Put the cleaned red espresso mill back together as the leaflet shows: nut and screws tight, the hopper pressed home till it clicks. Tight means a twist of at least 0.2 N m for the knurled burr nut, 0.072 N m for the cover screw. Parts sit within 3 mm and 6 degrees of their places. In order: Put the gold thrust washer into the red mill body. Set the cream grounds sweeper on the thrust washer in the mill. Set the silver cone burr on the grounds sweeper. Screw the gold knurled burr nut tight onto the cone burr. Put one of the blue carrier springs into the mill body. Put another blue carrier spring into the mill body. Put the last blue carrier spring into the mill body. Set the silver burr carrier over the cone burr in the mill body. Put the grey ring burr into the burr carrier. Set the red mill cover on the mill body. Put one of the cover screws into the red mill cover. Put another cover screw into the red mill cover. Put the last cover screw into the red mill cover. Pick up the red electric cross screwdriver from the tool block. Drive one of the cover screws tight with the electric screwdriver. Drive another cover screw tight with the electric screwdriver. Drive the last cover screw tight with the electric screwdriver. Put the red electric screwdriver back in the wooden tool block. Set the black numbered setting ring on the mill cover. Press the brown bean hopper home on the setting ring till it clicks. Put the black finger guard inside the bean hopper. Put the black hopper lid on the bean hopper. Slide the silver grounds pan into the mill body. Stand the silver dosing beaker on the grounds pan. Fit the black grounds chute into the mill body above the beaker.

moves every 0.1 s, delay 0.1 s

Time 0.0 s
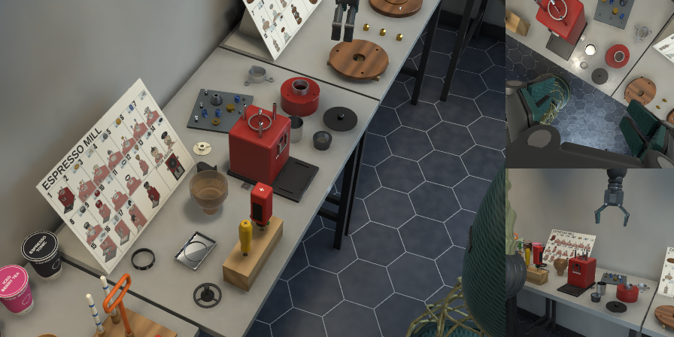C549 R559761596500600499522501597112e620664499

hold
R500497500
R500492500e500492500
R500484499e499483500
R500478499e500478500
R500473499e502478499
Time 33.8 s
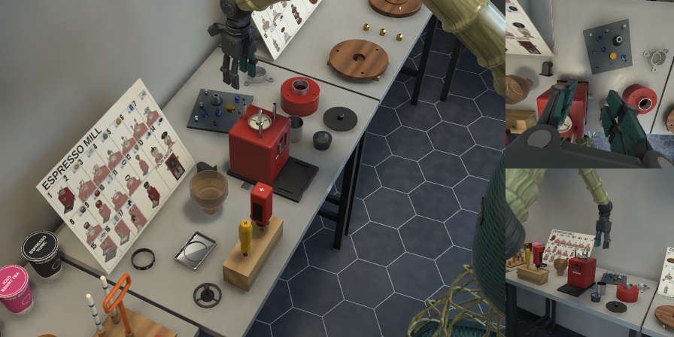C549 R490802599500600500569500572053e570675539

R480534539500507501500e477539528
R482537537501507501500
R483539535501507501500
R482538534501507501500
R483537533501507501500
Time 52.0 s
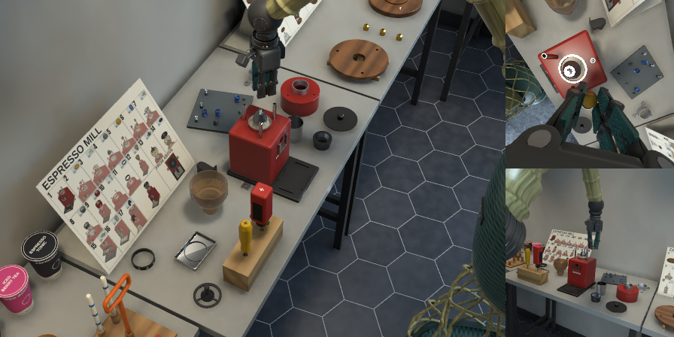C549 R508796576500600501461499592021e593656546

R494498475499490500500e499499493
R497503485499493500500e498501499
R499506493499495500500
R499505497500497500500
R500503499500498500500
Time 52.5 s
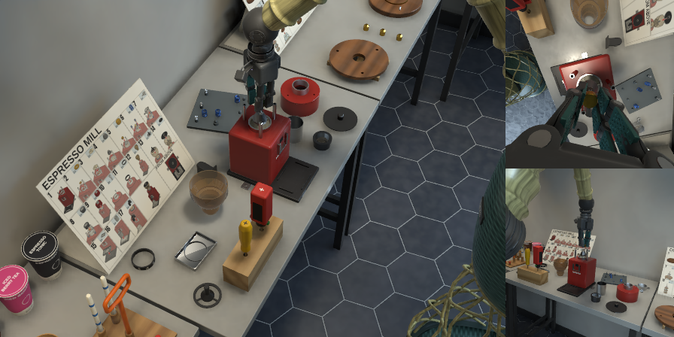C549 R506797566500600500448500585021e591656545

hold
hold
hold
hold
hold
hold
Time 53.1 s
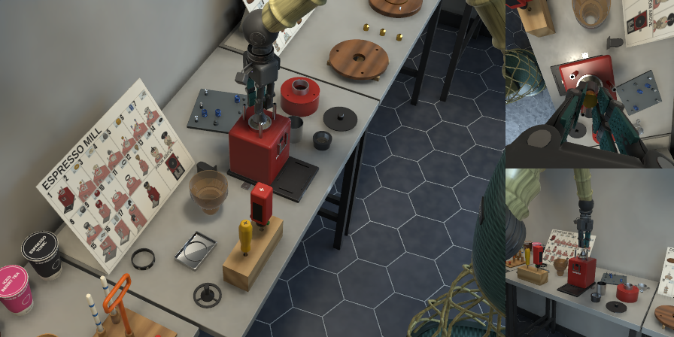C549 R506797566500600500446500584021e591656545

R500500499
R500501499
R500503500
R500504500
R500505500
R500505500
R500505500
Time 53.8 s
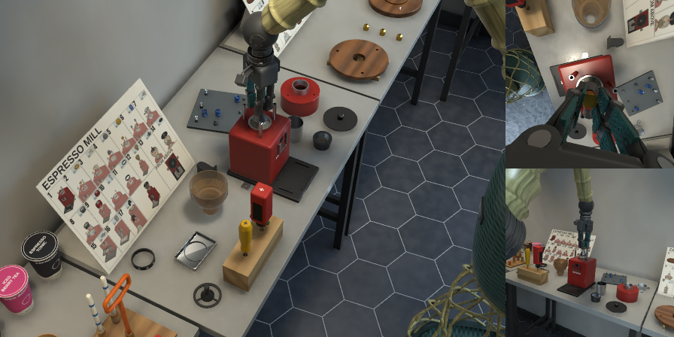C549 R506800566500600500447500584021e590658545

R500504499
R500504499
R500505499
R500506499
R500500499
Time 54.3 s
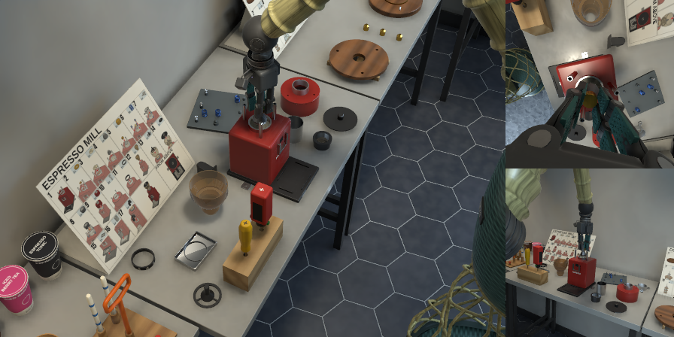C549 R506801566500600500447500585021e589658545

hold
hold
hold
hold
hold
R500500499500503500504
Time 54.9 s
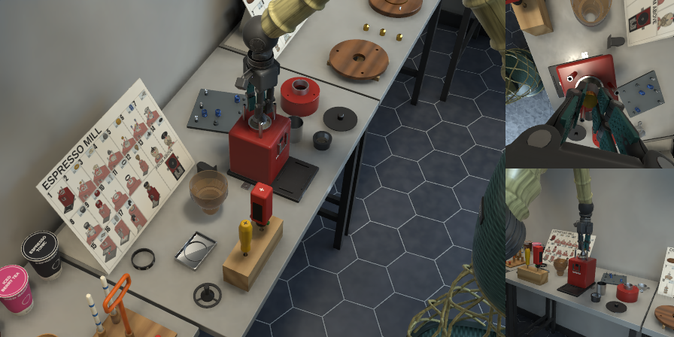C549 R506801566500600500447500585021e589658545

R500500499500516500500
R500500499500529500500
R500501499500534500500
R500501499500535500500
R500501499500535500500
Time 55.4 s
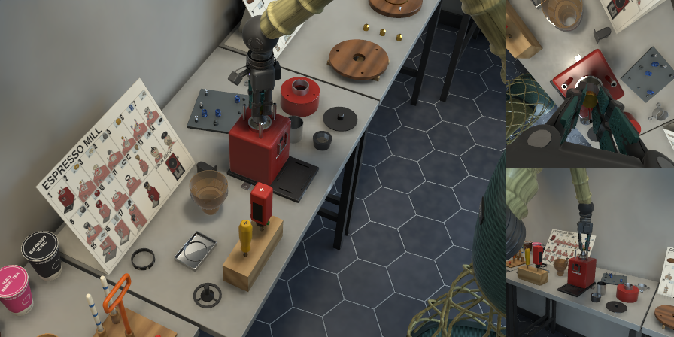C549 R506802566500600500492500600021e586658535

R500501499500535500500
R500500499500534500500
R500501499500535500500
R500501500500535500500
R500500500500535500500
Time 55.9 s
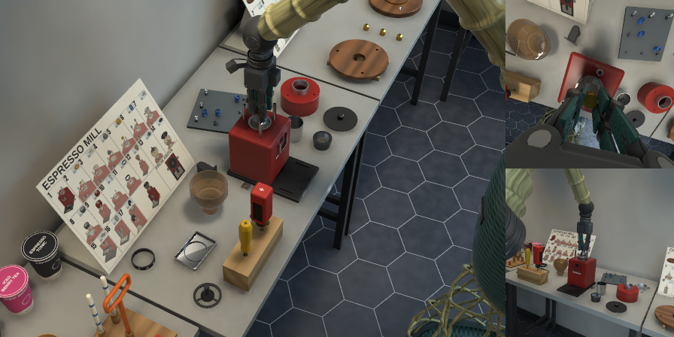C549 R505802566500600500554500584021e581661521

R500500500500535500500
R500501500500535501500
R500501499501535501500
R500501500500535500500
R500501500500535500500
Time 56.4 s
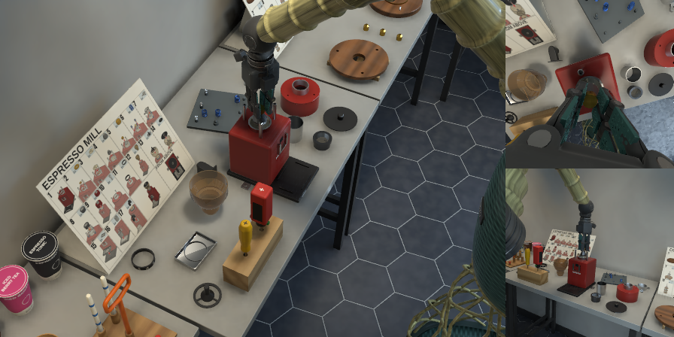C549 R505802566500600500594500534021e576665508

R500501500500535500500e494508484
R500501500500534500500e498503495
R500501500500534500500e500500499
R500501500500535500500e500499501
R500501500500535500500e500499501
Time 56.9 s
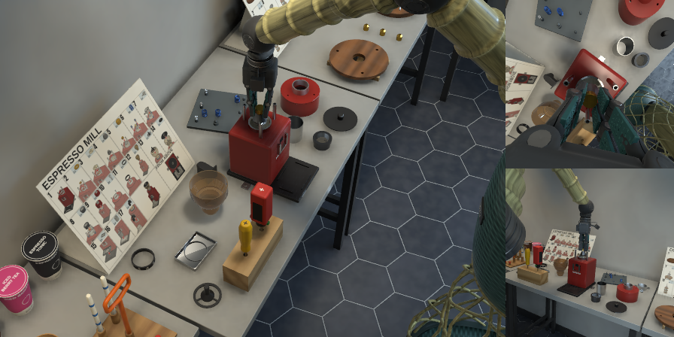C549 R505802566500600500593499463021e575667504

R500501500500535501500e500500501
R500501500500534501500e500500500
R500501500500534500500e500500500
R500501500500534500500e500500500
R500501500500535501500e500500500
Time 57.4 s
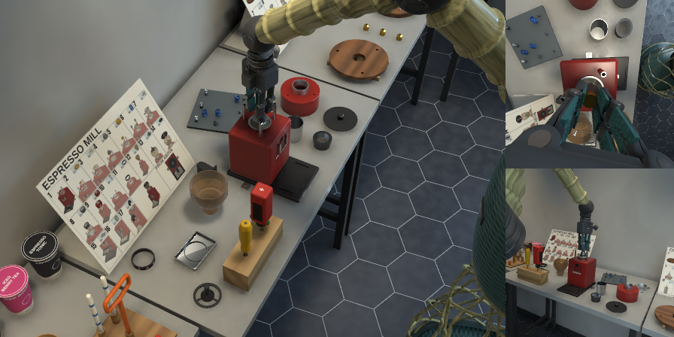C549 R505802566500600500558499418021e575667504

R500501500500535500500e500500500
R500501500500535500500e500500500
R500501500500530500500e500500500
R500501500500517500500
hold
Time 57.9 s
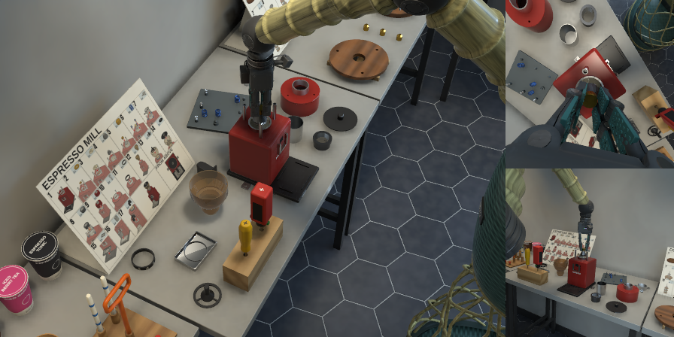C549 R505802566500600499507499400021e575667503

hold
R500501500501500500510
R500501500501500500508
R500501500500499500500
hold
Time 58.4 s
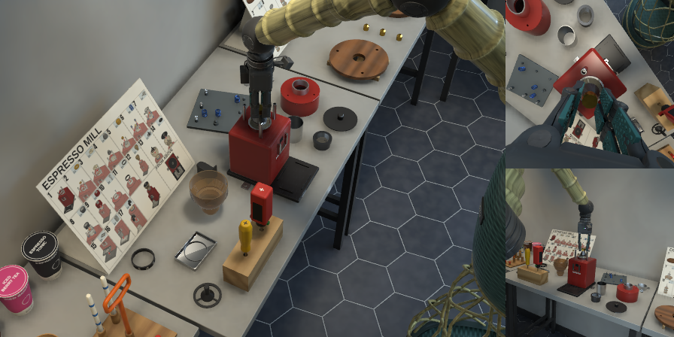C549 R505802566501600500506500400029e574668503

hold
R500499499
hold
hold
hold
R500500500500478500500
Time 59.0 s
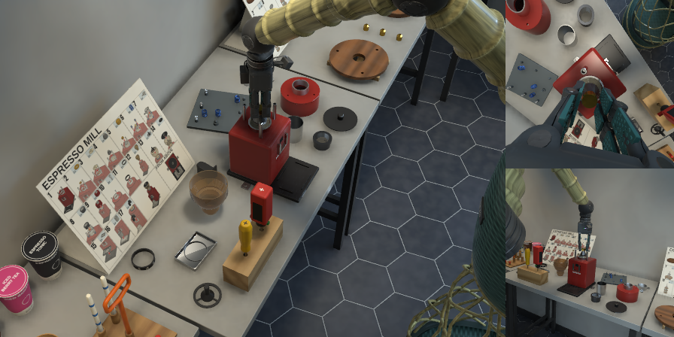C549 R505802566500600500507500400029e574667503

R500499500500456500500
R501499501500447500500
R501499501500447500500
R500499499500446499500
R500499499500447499500
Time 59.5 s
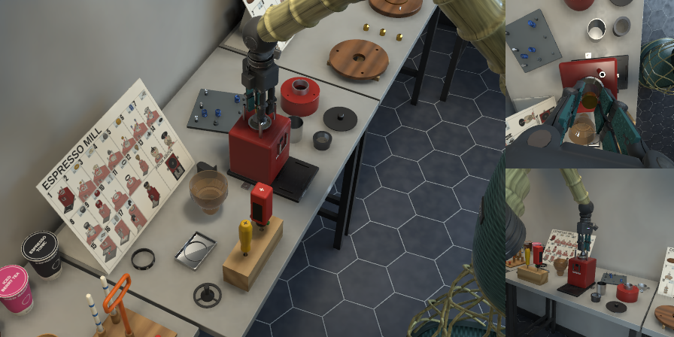C549 R506802566500600500577500437029e581660521

R500499499500446500500e515492544
R500499500500446500500
R500500500500446499500
R500500499500447499500
R500500499499448500500
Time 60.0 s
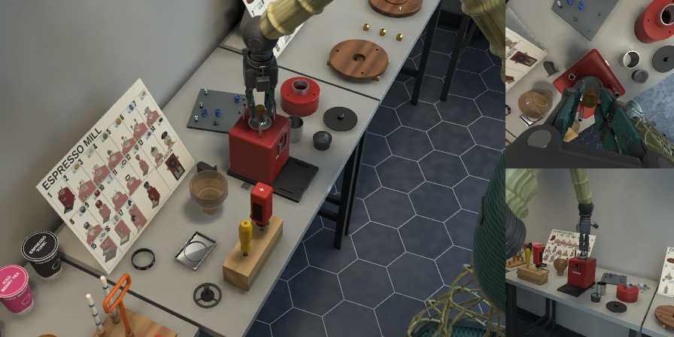C549 R505802566500600500591499542029e588658543

R501500499499447500500e514505546
R501500500500447499500
R500500500500447499500
R499500499500447500500
R500500499500447500500e512514543
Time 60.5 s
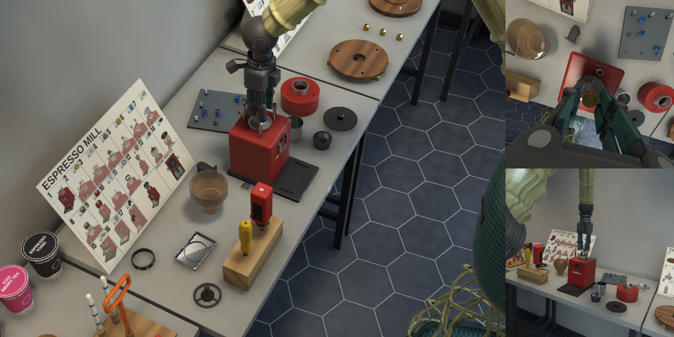C549 R505802566500600500514500599029e595662566

R500500499500447500500
R500500500500447500500
R500500499500447500500
R500500498500446499500
R500500499500447499500e508524535
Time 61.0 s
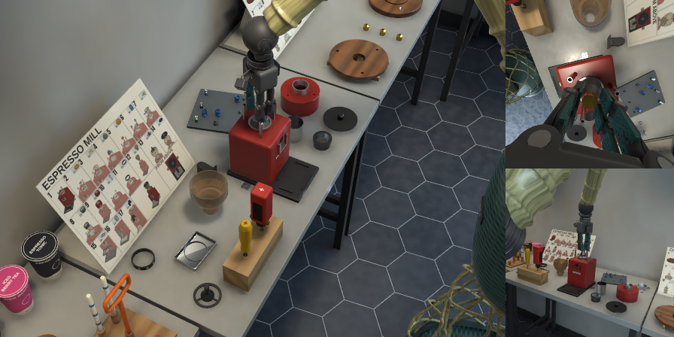C549 R505802566500600500431500572029e600672586

R500501500500447500500
R500501500499447500500
R500499499500446500500
R500500498500447500500e505523525
R500500498500447500500
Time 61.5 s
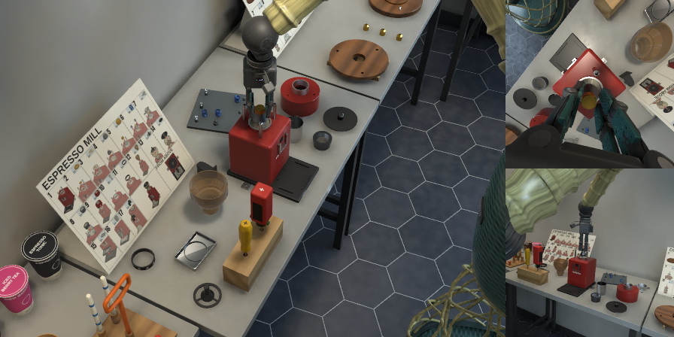C549 R505801566500600500402500481029e604684602

R500501500500447500500
R500500500500450500500e503520517
R500500499500469500500
R500499499500489500500
hold
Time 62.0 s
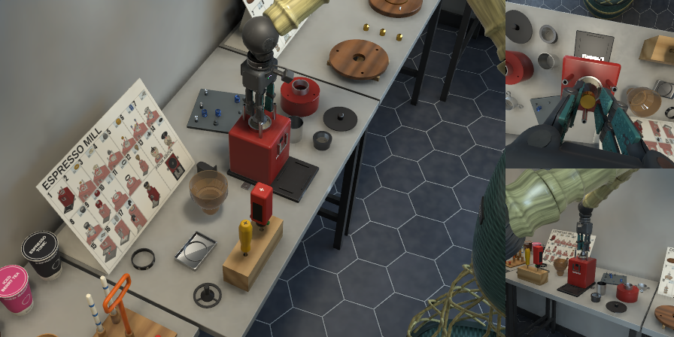C549 R505802566500600500443500418029e605692609

hold
R500500499500501500487
hold
R500500499500500500500
hold
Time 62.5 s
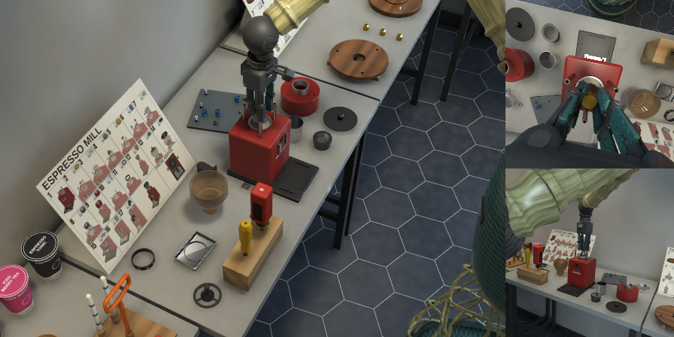C549 R506802567500600500443500418021e606692609

R499500497500503500500
R499500497499521500494
R499500497499541500500e497486488
R499500497500550500500
R499500497500552500500e496480481
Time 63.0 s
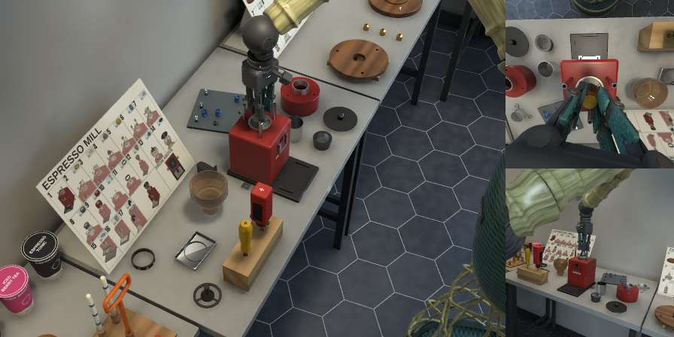C549 R506802567501600500415500447021e604686604

R499500497500551501500
R499500497500552501500
R500500498500553500500e494479474
R500500498500553500500
R500500498500552500500
